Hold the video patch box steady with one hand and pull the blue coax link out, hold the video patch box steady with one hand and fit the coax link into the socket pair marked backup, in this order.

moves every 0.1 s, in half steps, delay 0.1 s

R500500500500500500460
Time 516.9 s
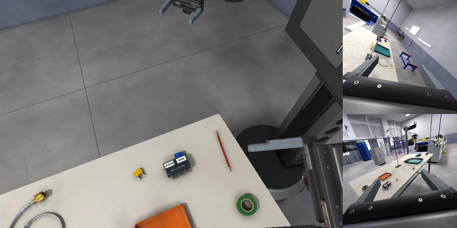C555 R497609436451507413413493548110e572636531 L527581276400507496494461592110e638605241

R501502496500500500460 L497508503498502499500
R503506490502498501460 L491520508496506499500
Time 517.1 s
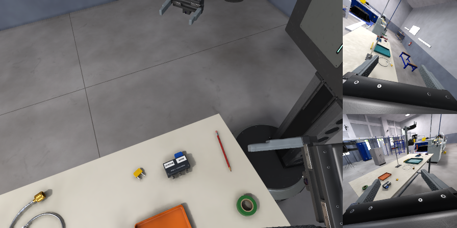C555 R497609436451507413413493548110e572636531 L527581276400507496494461592110e638605241

R504512478504496501460 L481546515493512496500
R506520466506494502460 L471574527490520493500
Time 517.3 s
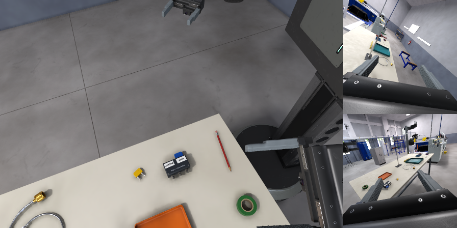C555 R498610434452508413412492548086e571637530 L525584278400508499496463593110e637608242

R508524459506494502471 L463590533486526490500
R508524457508492502500 L463596535484528489500
